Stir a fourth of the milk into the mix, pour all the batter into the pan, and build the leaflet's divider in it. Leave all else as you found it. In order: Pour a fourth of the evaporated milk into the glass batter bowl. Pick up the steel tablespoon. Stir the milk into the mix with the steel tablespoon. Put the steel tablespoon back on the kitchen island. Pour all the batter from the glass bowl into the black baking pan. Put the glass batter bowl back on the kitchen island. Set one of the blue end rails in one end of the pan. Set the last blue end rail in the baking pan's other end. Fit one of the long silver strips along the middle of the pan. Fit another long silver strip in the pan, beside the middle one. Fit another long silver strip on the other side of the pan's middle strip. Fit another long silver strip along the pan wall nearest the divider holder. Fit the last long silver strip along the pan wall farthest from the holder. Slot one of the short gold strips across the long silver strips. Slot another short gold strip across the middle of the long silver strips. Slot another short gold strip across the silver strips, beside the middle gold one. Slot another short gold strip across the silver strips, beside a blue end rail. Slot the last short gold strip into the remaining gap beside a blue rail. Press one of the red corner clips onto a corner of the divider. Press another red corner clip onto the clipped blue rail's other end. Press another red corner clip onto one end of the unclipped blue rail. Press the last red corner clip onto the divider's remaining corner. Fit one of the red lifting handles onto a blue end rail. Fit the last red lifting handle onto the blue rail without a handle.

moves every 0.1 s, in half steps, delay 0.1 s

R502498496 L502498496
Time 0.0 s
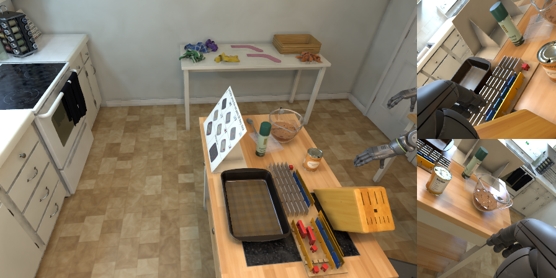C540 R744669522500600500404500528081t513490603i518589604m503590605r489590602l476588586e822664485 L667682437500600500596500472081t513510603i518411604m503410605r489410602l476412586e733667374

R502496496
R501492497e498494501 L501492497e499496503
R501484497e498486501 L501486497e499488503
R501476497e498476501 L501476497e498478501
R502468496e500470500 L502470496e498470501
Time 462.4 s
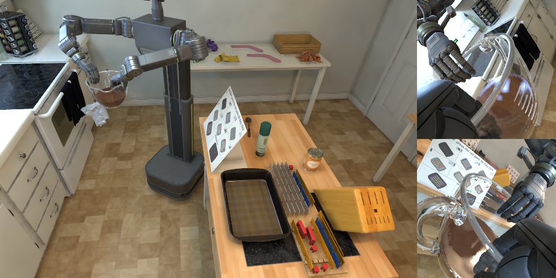C540 R358660557511599490587485453000t512535604i517547605m502548605r489551601l476553592e310616642 L397660535486599504586514450000t514468604i518457605m506456605r489453602l478450592e491607545

B554489545
B555490545
B556490545
B556489546
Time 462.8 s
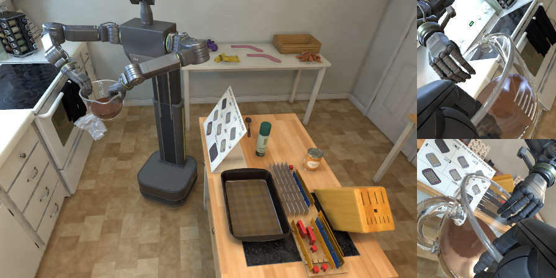C540 R359660528512599492593485465000t512535604i517547605m502548605r489551601l476553592e300616605 L400660511485599502591514462000t514468604i518457605m506456605r489453602l478450592e492607534

B556489547
B557490547
B558490547
B558489547
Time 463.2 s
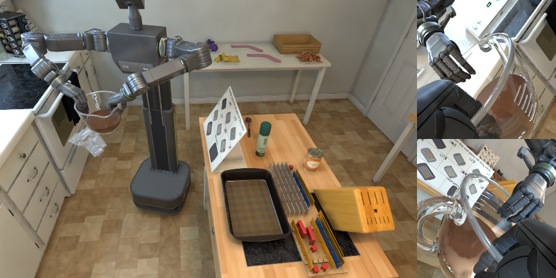C540 R363660498513599493596485478000t512535604i517547605m502548605r489551601l476553592e294616566 L406660487485599500596514475000t514468604i518457605m506456605r489453602l478450592e495607522

B557489547
B557490547
B557490547
B556489546
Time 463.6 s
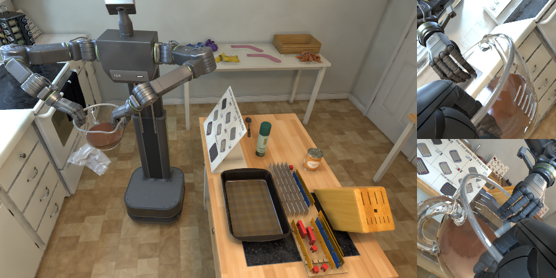C540 R372660468514599495599485492000t512535604i517547605m502548605r489551601l476553592e294616526 L416660464485599498598514489000t514468604i518457605m506456605r489453602l478450592e499607511

B555489546
B555490545
B554490544
B553490544
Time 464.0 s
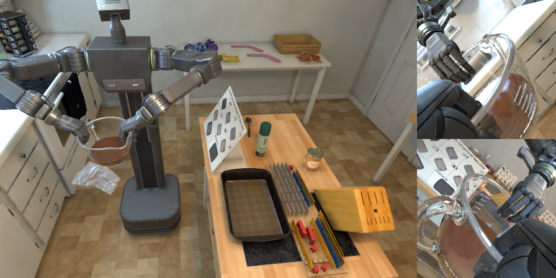C540 R385660441515599497599485506000t512535604i517547605m502548605r489551601l476553592e299616487 L429660443486599496599514503000t514468604i518457605m506456605r489453602l478450592e504607501

Lt507464478i497517491r501506497 B552490543
B551490541
B549491540
B548491540
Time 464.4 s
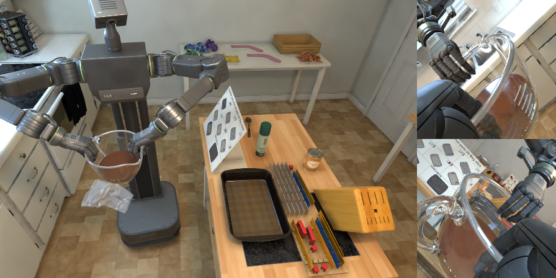C540 R400660417515599499597485519000t512535604i517547605m502548605r489551601l476553592e309616452 L444660424486599494598514516000t514468604i519457605m506456605r490453602l478451592e510607492

B546491538
B544491536
B542492535
B541492534
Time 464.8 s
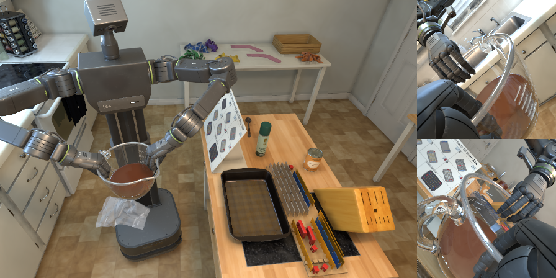C540 R416660398515599501594485530000t512535604i517547605m502548605r489551601l476553592e321616422 L459660410487599493595514527000t514468604i519457605m506456605r490453602l478451592e517607485

B539492532
B536493530
B534493528
B532493526
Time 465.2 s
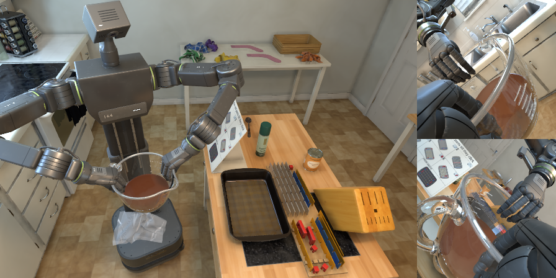C540 R431660383515599503591485539000t512535604i517547605m502548605r489551601l476553592e335616398 L472660399488599492592514536000t514468604i519457605m506456605r490453602l478451592e523607480

B529494524
B527495522
B524495520
B522495518
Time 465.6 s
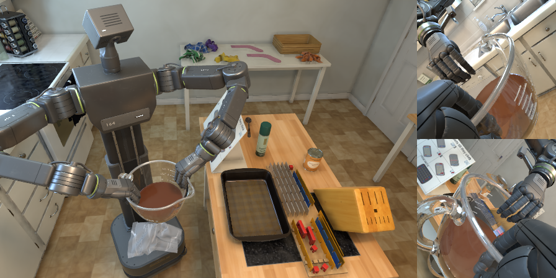C540 R443660373515599504588485545000t512535604i517547605m502548605r489551601l476553592e346616381 L483660392489599491589514543000t514468604i519457605m506456605r490453602l478451592e528607476

B519496516
B516497513
B513497511
B511497509
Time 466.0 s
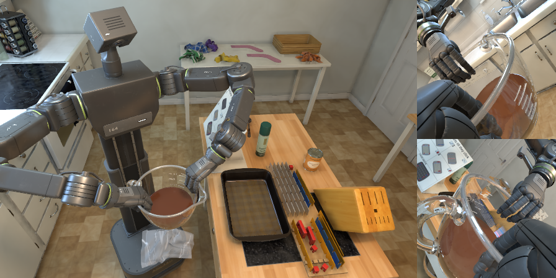C540 R452660366514599504586485550000t512535604i517547605m502548605r489551601l476553592e355616370 L491660388489599490587514547000t514468604i519457605m506456605r490453602l478451592e532607474

B509498507
B506499504
B502500502
B501498504
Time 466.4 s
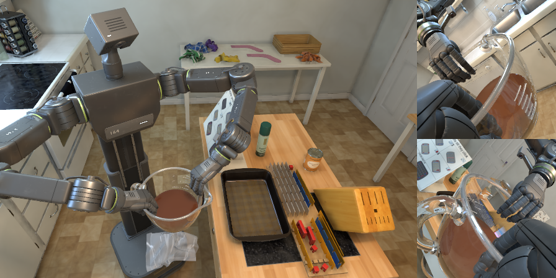C540 R456660364514599505585485551000t512535604i517547605m502548605r489551601l476553592e358616365 L494660386489599490586514549000t514468604i519457605m506456605r490453602l478451592e533607473

B503495509
B507491518
B510487526
B513483534
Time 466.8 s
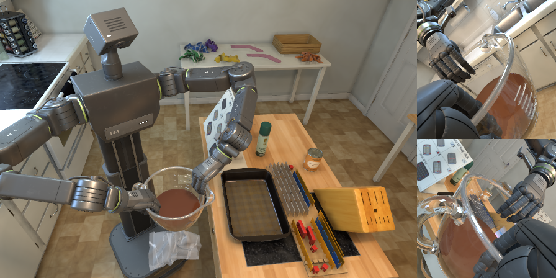C540 R458659364514599505583486554000t512535604i517547605m502548605r489551601l476553592e361616361 L496659387490599489585514551000t514468604i519457605m506456605r490453602l478451592e533607474

B516479542
B519475550
B521472557
B523469562
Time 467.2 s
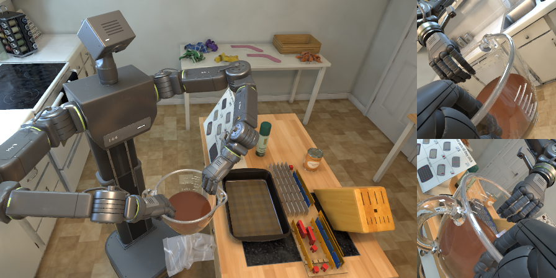C540 R470660359513599507576486564000t512535604i517547605m502548605r489551601l476553592e373616345 L504660387491599488578514561000t514468604i519457605m506456605r490453602l478451592e529608478

B526467568
B528465573
Ri499480490m502488494l500495499 B530463576
B531462579
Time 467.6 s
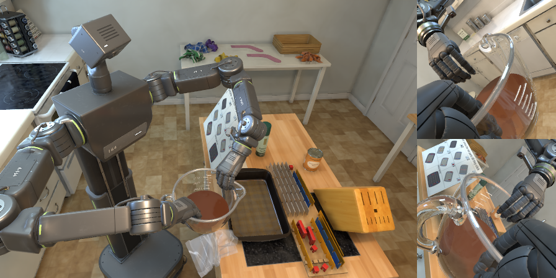C540 R487660357512599509561485578000t512535604i517547605m502548605r489551601l476553592e397616324 L516660391494599487564514576000t514468604i519457605m506456605r490453602l478451592e523607485

B532461581
B532460583
Ri498481490m500487493 B532460583
Lt506464477m499513492r501505498 B532460582
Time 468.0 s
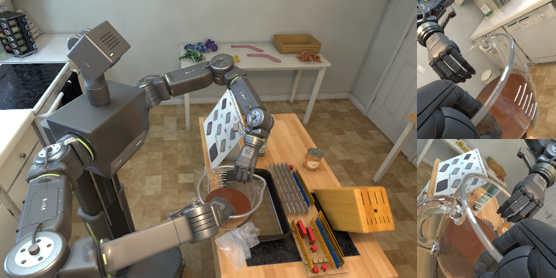C540 R511660358509599512541485590000t513535604i518547605m504548605r489551601l477553592e430616304 L530660398497599486544514589000t514468604i519457605m506456605r490453602l478451592e513607492

B532461581
Ri497483492m501488494r500494498 Lm499512493 B531462579
Lm502508496 B529464575
B527465570
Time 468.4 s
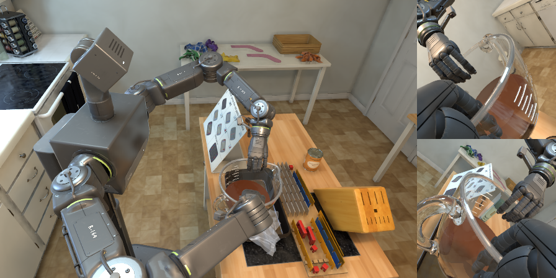C540 R532660365506599514518485597000t513535604i520547605m502548605r489551601l477552592e467616294 L541660409500599485521514597000t514468604i519457605m502455605r491453602l478451592e503607496

Lm499512493 B525468566
B523470561
B521473554
Lm497515491 B518477547
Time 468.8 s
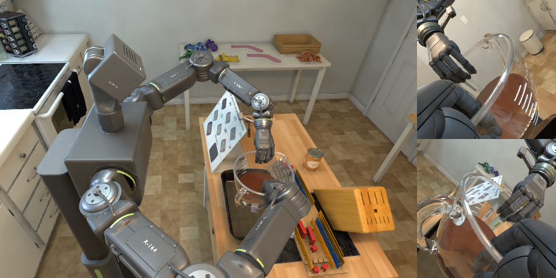C540 R548660375503599515498485599000t513535604i520547605m502548605r489551602l477552592e498616292 L548660420503599486501514599000t515468604i519457605m508456605r491453602l478450592e493607497

B515481539
B511484531
Lm500511494 B508488523
Lm501509495 B505493515
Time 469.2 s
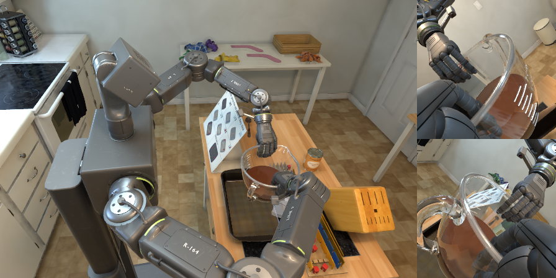C540 R557660383501599515486485598000t513535604i520547605m502548605r489551602l477552592e518616294 L552660427505599486489514598000t514468604i519457605m503456605r491453602l478451592e487607497

B503497507
Lm500511494
hold
Lm499512493
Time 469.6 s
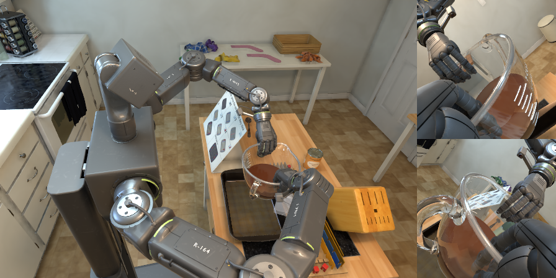C540 R559660385501599515483485597000t513535604i520547605m502548605r489551602l477552592e522616294 L552660429505599486486514598000t514468604i519457605m505455605r491453602l478450592e486607497

Ri496482491r501493497 Lm498514492
hold
Lm499512494
Lm500510495
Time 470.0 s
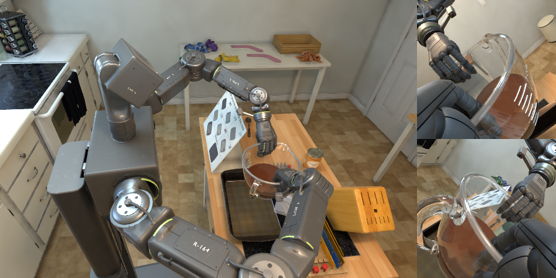C540 R559660385501599515483485598000t513535604i519547605m502548605r489551602l477552592e522616295 L552660429505599486486514598000t514468604i519457605m504456605r491453602l478451592e486607497

hold
Lm499513493
Lm501508496
Ri497481490m502488493 Lm502507497
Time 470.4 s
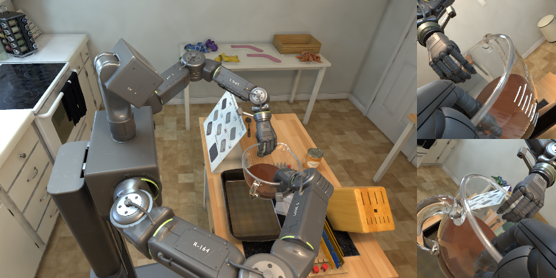C540 R559660385501599515483485598000t513535604i519547605m502548605r489551602l477552592e522616295 L552660429505599486486514598000t513468604i519457605m501455606r491453602l478451592e486607497

hold
hold
Lm502509495r500505498l499507498 E505499
E521495
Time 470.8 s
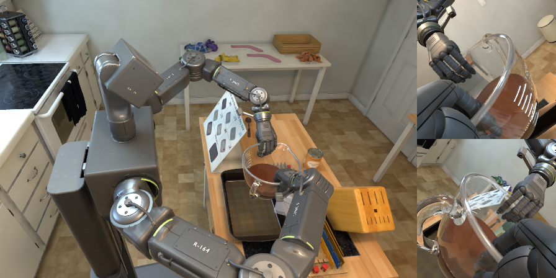C540 R559660385501599515483486598000t513535604i518547605m505547605r489551602l477552592e522616295 L552660429505599486486514598000t514468604i519457605m502455606r491453602l478450592e486607497

E541490
Lm501510495 E549488
E537491
hold
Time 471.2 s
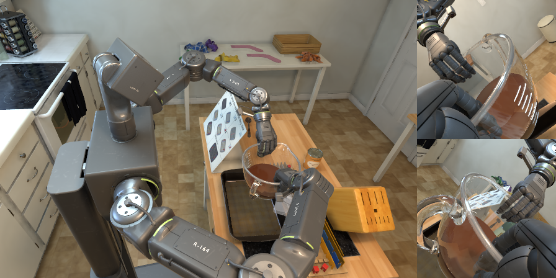C540 R559660385501599515483486598000t513535604i518547605m505547605r489551602l477552592e522616295 L552660429505599486486514598000t514468604i519457605m504455606r490453602l478451592e486607497

Lm500512494
hold
hold
Lm497514491
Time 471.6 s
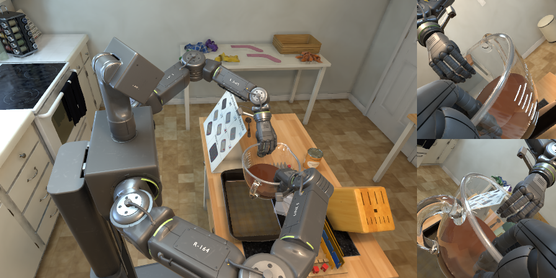C540 R559660385501599515483486598000t513535604i518547605m505547605r489551602l477553592e522616295 L552660429505599486486514598000t514468604i519457605m507456606r490453602l478451592e486607497

hold
hold
Lm499512494
hold
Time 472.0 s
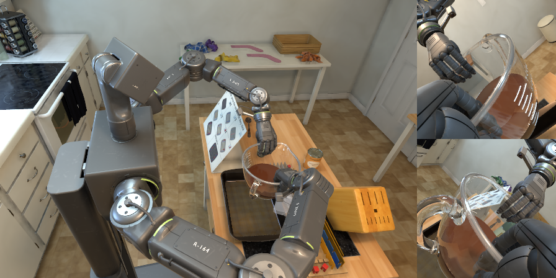C540 R559660385501599515483486598000t513535604i518547605m505547605r489551602l477552592e522616295 L552660429505599486486514598000t514468604i519457605m505456605r490453602l478451592e486607497

Lm500511495
Lm500510495
hold
Lm500511494
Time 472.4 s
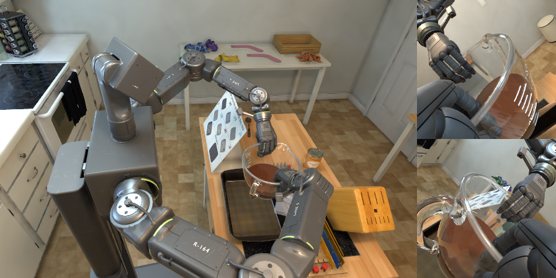C540 R559660385501599515483486598000t513535604i518547605m505547605r489551602l477552592e522616295 L552660429505599486486514598000t514468604i519457605m504456606r490453602l478451592e486607497

Lm502508496
hold
Lt506464478m499513493
Lm500512494
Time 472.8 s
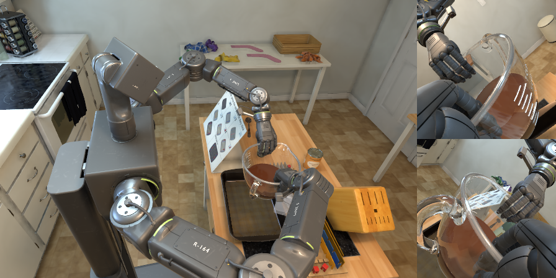C540 R559660385501599515483486598000t513535604i518547605m505547605r489551602l477552592e522616295 L552660429505599486486514598000t514468604i519457605m505455606r490453602l478451592e486607497

hold
hold
Li497517492m499513492
Lm498514491
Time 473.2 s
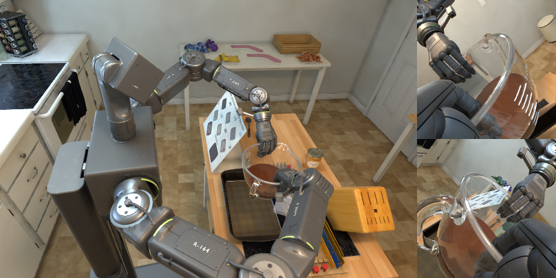C540 R559660385501599515483486598000t513535604i518547605m505547605r489551602l477552592e522616295 L552660429505599486486514598000t514468604i519457605m507456606r490453602l478451592e486607497

Li497517491m499513492
Li498518490m501508495
hold
hold
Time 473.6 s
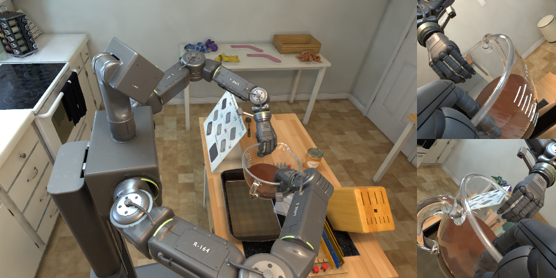C540 R559660385501599515483486598000t513535604i518547605m505547605r489551602l477552592e522616295 L552660429505599486486514598000t513469604i518457605m502456606r490453602l477451592e486607497

hold
hold
hold
hold
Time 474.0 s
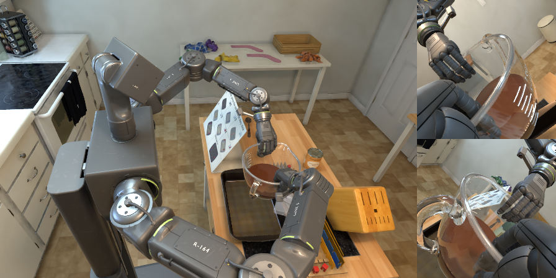C540 R559660385501599515483486598000t513535604i518547605m505547605r489551602l477552592e522616295 L552660429505599486486514598000t513468604i517457605m502455606r490453602l477451592e486607497

hold
Rt506535478r502492497l500495499
hold
hold
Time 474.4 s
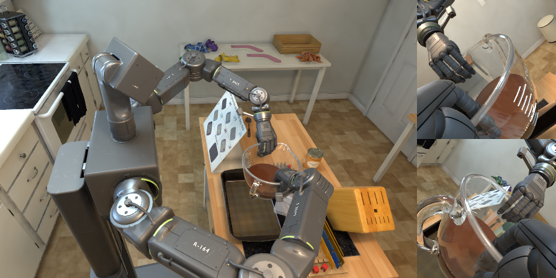C540 R559660385501599515483486598000t513535604i518547605m505547605r489551602l477552592e522616295 L552660429505599486486514598000t513468604i517457605m502455606r490453602l477451592e486607497

hold
hold
hold
hold
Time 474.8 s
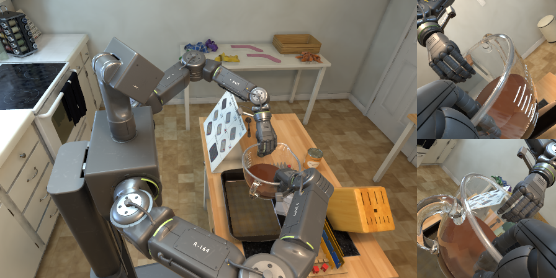C540 R559660385501599515483486598000t513535604i518547605m505547605r490550602l478552592e522616295 L552660429505599486486514598000t513468604i517457605m502455606r490453602l477451592e486607497

Li498519490l498507498
hold
hold
Li498518491
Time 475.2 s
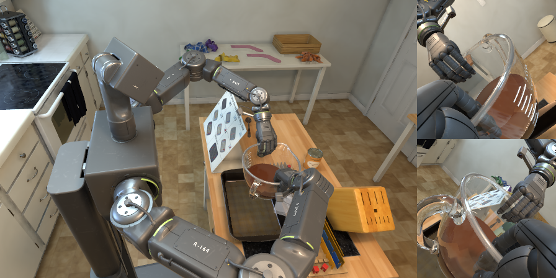C540 R559660385501599515483486598000t513535604i518547605m505547605r490550602l478552592e522616295 L552660429505599486486514598000t513468604i518457605m502455606r490453602l477451592e486607496

hold
hold
Li498519490
hold
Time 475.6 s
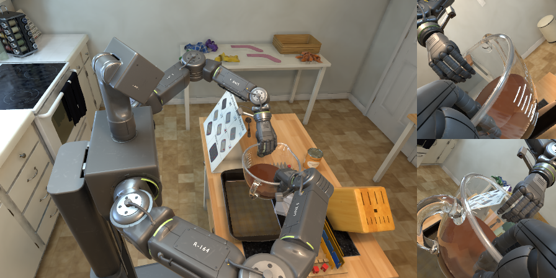C540 R559660385501599515483486598000t513535604i518547605m505547605r490550602l478552592e522616295 L552660429505599486487514598000t513468604i517457605m502455606r490453602l477450592e486607496

hold
hold
hold
hold
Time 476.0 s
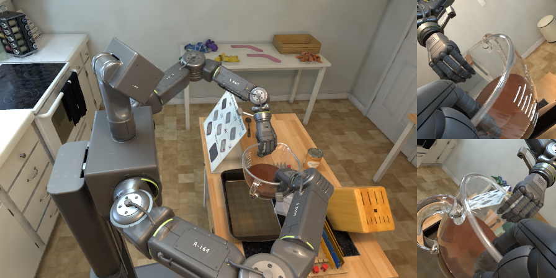C540 R559660385501599515483486598000t513535604i518547605m505547605r490550602l478552592e522616295 L552660429505599486487514598000t513468604i518457605m502455606r490453602l477450592e486607496

hold
hold
hold
hold
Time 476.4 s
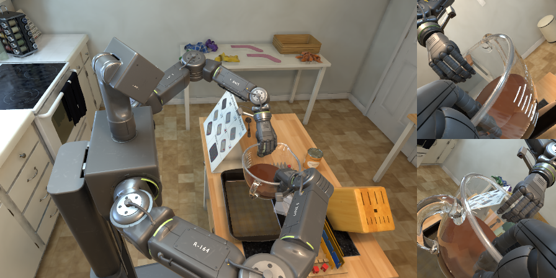C540 R559660385501599515483486598000t513535604i518547605m505547605r490550602l478552592e522616295 L552660429505599486487514598000t513468604i518457605m502455606r490453602l477450592e486607496

hold
hold
hold
hold
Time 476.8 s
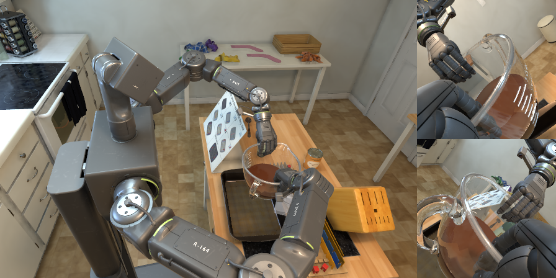C540 R559660385501599515483486598000t513535604i518547605m505547605r490550602l478552592e522616295 L552660429505599486487514598000t513468604i518457605m502455606r490453602l477450592e486607496

hold
hold
hold
hold
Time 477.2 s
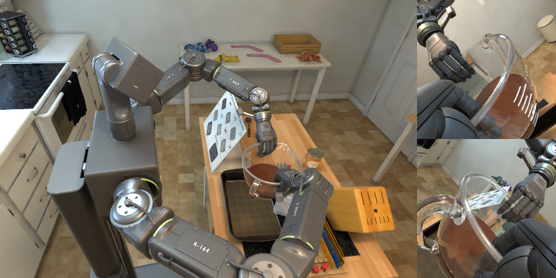C540 R559660385501599515483486598000t513535604i518547605m505547605r490550602l478552592e522616295 L552660429505599486487514598000t513468604i518457605m502455606r490453602l477450592e486607496

Ri498482491m499488494l501495499
hold
hold
Ri497483492m501491496
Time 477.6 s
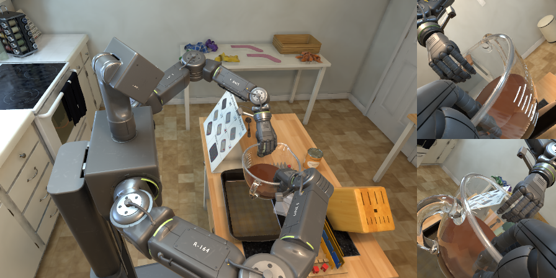C540 R559660385501599515483485598000t513535604i520547605m502547605r490550602l478552592e522616295 L552660429505599486487514598000t513468604i518457605m502455606r490453602l477450592e486607496

R498494499501502498500 L499494507500496497500
R514500511503500487500 L512502517503496487500
R530508523504500475500i499481490m502490495l500496498 L526510528504494475500
R541516529506500466500 L537516534504494468500
